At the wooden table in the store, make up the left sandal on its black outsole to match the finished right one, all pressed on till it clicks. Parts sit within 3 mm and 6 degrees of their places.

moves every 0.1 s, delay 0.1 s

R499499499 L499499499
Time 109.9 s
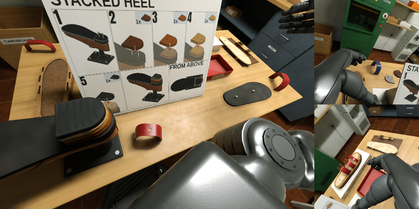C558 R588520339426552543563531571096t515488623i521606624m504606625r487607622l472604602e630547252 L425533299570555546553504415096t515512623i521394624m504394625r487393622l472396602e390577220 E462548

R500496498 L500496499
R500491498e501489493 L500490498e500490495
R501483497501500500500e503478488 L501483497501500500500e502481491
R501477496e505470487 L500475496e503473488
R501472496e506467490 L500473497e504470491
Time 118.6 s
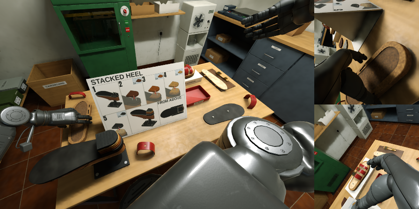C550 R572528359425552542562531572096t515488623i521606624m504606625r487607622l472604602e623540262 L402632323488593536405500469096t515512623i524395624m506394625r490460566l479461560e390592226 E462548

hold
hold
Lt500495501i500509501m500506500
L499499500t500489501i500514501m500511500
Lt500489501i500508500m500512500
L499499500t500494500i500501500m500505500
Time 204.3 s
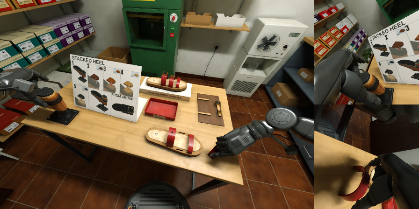C548 R568626300472591532424500435072t515488623i515605624m506543574r490540566l479539560e638556244 L397569328488592539525540412063t515507624i515400626m507457574r490460566l478461559e363547223 E500546

R501512501
hold
hold
hold
Rt500503501i500497501
Rt500508502i500492502
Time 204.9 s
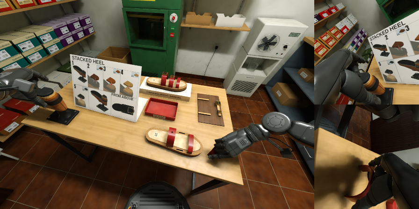C548 R568629300472591532424500436071t515488623i515605624m506543574r490540566l479539560e637557244 L397569328488592539525540412063t515507624i515400626m507457574r490460566l478461559e363547223 E500546

R500499501t500511501i500489501
Rt500512501i500488501
Rt500505500i500496500
Rt500504501i501496501
Rt500513502i501486502m500500497r500500498l500501498
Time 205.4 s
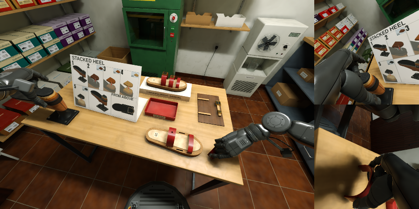C548 R568629300473591532424500436058t515497624i515596625m506543574r490540566l479539560e637557244 L397569328488592539525540412063t515507624i515400626m507457574r490460566l478461559e363547223 E500546

Rt500524502i501476502r500500497l501500497
R500499501t501525501i501475501m500500497l501500497
R500497501t501526501i501475500m500500497r500500497l501501497
R500495501i501475500m500500497r500500497l501501497
R500491500m500500497
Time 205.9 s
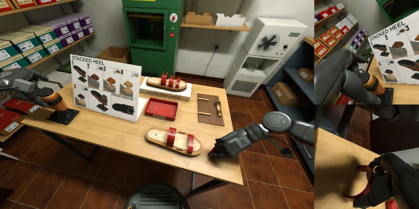C548 R568628300472591532424500435056t515498625i515593626m506544569r490540561l479540555e637557244 L397569328488592539525540412063t515507624i515400626m507457574r490460566l478461559e363547223 E500546

R500488500m500500497r500501497l500500498
R500487501
R500488501m500500497r500501497l500500498
hold
Rm500500497r500501498l500501498
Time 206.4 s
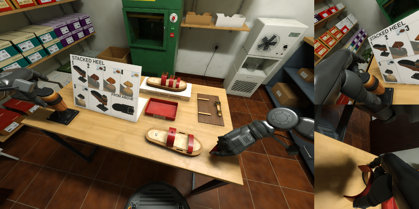C548 R568623300473591532424500436056t515498625i515593626m506544565r490541558l479540552e638555243 L397569328488592539525540412063t515507624i515400626m507457574r490460566l478461559e363547223 E500546

R500499501
hold
Rm500501499r500501499l500501500
R499494501
R498483501500499500500
R493469502500497500500
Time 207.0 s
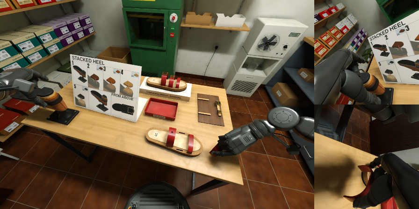C548 R568621300472591532424500436056t515498625i515593626m506545563r490542556l478542551e638555242 L397569328488592539525540412063t515507624i515400626m507457574r490460566l478461559e363547223 E500546

R485457504499493500500
R473456508499488500500
R462465511500483500500e490508548
R455479513500480500500
R453492513500479500500
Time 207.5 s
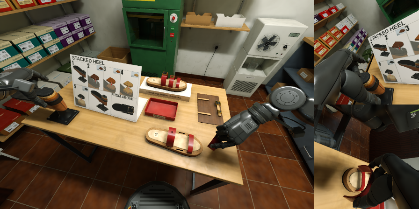C548 R556603303467591527437500422056t515498625i515593626m506545563r490542556l478542551e634558259 L397569328488592539525540412063t515507624i515400626m507457574r490460566l478461559e363547224 E500546

R453503513500479500500
R453511513500479500500
R457522511500481500500e463515553
R462534509500483500500
R474537506501488500500
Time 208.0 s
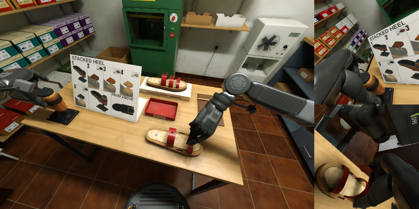C548 R533608308460591513468499405056t515498625i515593626m506545563r490542556l478542551e618566286 L397570328488592538525540412063t515507624i515400626m507457574r490460566l478461559e364547223 E500546

R488533503
R499521501
R502510500
hold
hold
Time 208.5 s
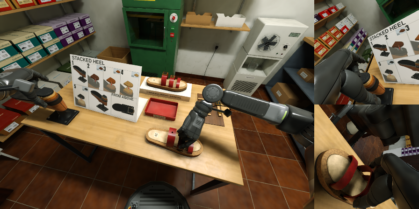C548 R528620309460591511475500403056t515498625i515593626m506545563r490542556l478542551e614571288 L397569328488592538525540412063t515507624i515400626m507457574r490460566l478461559e363547223 E500546

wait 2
R501499499
hold
R502499499
hold
R501499500
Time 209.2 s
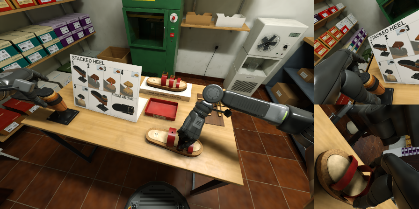C548 R528620309460591511475500403056t515498625i515593626m506545563r490542556l478542551e614571288 L397570328488592538525540412063t515507624i515400626m507457574r490460566l478461559e364547223 E500546

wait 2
R501501500
R501503499
R501505499499500499500
R501506500
R501506500500500500500
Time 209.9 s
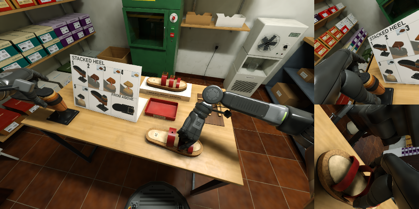C548 R528622309460591510475500403056t515498625i515593626m506545563r490542556l478542551e614571288 L397570328488592538525540412063t515507624i515400626m507457574r490460566l478461559e364547223 E500546

R501506500t500526500
R501505500
R501504500
R501504500
R501504500
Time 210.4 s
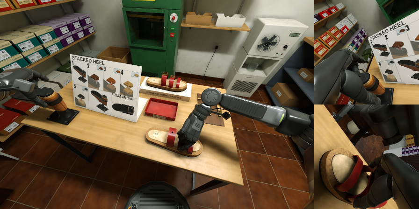C548 R528624309460591510475500403056t514498625i514594626m506545563r490542556l478542551e614573288 L397570328488592538525540412063t515507624i515400626m507457574r490460566l478461559e364547223 E500546

R501505500
R501507500
R500508500
R500509500
R501500501500500500500
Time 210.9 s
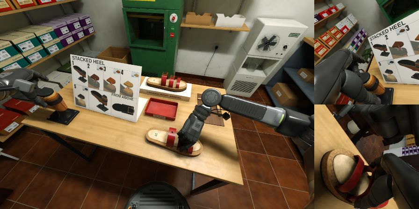C548 R528625309460591511475500403057t513498625i513594626m506545563r490542556l478542551e614573288 L397570328488592539525540412063t515507624i515400626m507457574r490460566l478461559e364547223 E500546

R500499501
hold
hold
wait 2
R500499500500500499500t501520501i502480501
R500498500t500508501i500492501
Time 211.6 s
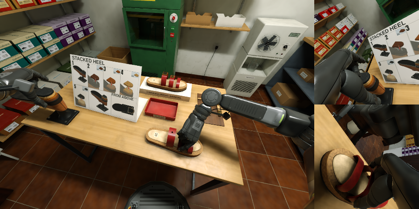C548 R528624309460591510475500403056t514498625i514594626m506545563r490542556l478542551e614573288 L397570328488592538525540412063t515507624i515400626m507457574r490460566l478461559e364547223 E500546

Rt500499500i500501500
R500498500
R500494500t500498500i500502500
R501490500t500498500i500502500
R501487500t500495499i500505499m500500501r500500501l500500501
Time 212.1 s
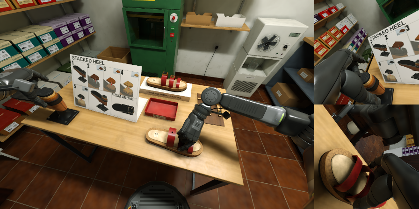C548 R528622309460591510475500403061t514495625i514597626m506545563r490542556l478542551e614572288 L397570328488592538525540412063t515507624i515400626m507457574r490460566l478461559e364547223 E500546

R501487500t500494499i500507499m500499506r500500503l501498503
Rm500498507r500499503l501497504
R501497500i501504499m500499507r500498507l500499503
Rt501499500m500500506l500500502
Rr500500504l500500502
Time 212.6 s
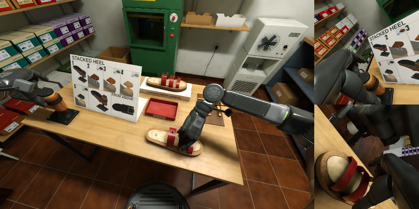C548 R528619309460591510475500403070t515489623i515604624m506543571r490540563l478540555e614571288 L397570328488592538525540412063t515507624i515400626m507457574r490460566l478461559e364547223 E500546

Ri500501500r500500502
R502494501t500505501i500490501m500500501r500500502l501499504
R503483502500502500500t500511501i500484499m500500501
R510472507500507499500t500513501i500485497
R520466514500516496500t500511498i500489489
